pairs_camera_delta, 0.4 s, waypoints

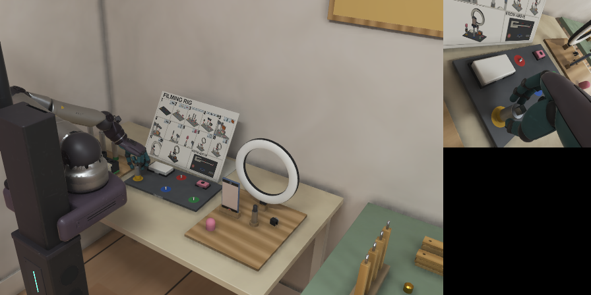R -344 76 1890, -3 88 47, 100 3 1, 27, tips 15 26 124, 24 68 126, 7 68 125, -10 40 66, -21 39 59. Base. Camera 1781, 2 -88 -47

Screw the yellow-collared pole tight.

position x=+1 y=+1 z=-2 rotation rx=+0.8 ry=-38.9 rz=-21.8 grip=-12 thumb thumb_x=+0 thumb_y=+5 thumb_z=+0 index index_x=+0 index_y=-6 index_z=+0 middle middle_x=+0 middle_y=-7 middle_z=+0 ring ring_x=+0 ring_y=+0 ring_z=+0 little little_x=+0 little_y=+0 little_z=+0 | base forward=+0 left=+0 turn_left=+0.0
